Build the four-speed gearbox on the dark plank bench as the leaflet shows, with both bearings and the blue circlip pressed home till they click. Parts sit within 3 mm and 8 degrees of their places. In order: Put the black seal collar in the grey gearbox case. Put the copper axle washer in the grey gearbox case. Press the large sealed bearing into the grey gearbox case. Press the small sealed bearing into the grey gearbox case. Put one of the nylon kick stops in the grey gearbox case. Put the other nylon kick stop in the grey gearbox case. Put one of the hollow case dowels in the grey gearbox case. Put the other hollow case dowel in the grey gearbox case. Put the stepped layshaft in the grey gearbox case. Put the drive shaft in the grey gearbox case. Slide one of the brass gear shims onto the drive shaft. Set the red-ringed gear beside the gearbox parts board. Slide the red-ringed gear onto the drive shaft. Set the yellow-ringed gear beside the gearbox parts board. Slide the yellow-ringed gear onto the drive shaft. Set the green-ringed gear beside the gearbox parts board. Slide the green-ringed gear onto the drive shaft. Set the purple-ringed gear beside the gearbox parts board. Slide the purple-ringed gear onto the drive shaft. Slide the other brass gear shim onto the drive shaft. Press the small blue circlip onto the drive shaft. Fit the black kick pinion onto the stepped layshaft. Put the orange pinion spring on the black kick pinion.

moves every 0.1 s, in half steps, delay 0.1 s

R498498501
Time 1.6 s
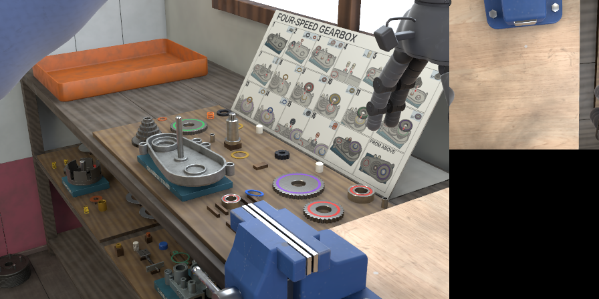C524 R562582439500600500465500594152t500408677i515590678m485590678e510475343

B501501504
B502504515
B504509529
B506513542
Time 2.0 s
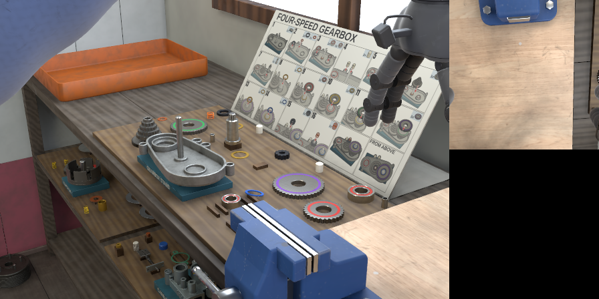C524 R562582445500600501462499593152t500408677i515590678m485590678e512475347

B507517554
B508520565
B509522571
B510523575
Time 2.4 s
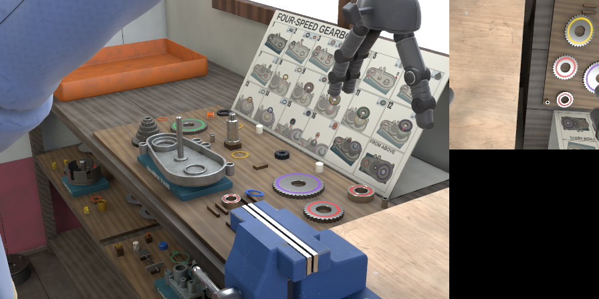C524 R556582486499600500447499585152t500408677i515590678m485590678e523475377

B510524575
R496496499 B509523573
B509521567
B508518558
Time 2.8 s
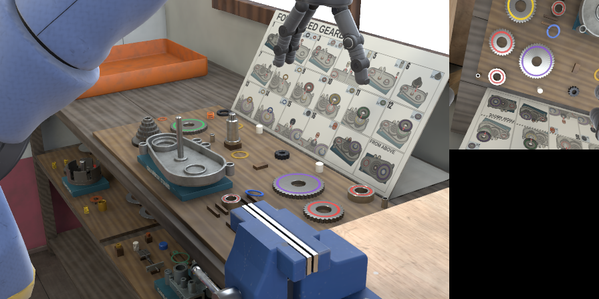C524 R540582535499600500430500572152t500408677i515590678m485590678e530475421

B506514546
B504510532
B503505517
hold
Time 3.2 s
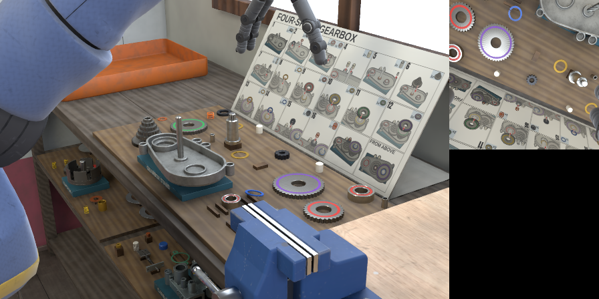C524 R526582560500600500422500563152t500408677i515590678m485590678e530475450

hold
hold
hold
hold
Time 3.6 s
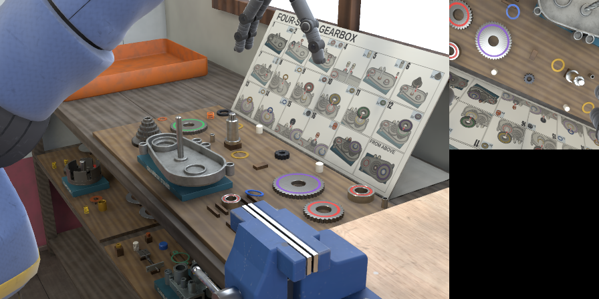C524 R526581560499600500422499563152t500408677i515590678m485590678e530475452

hold
hold
hold
hold
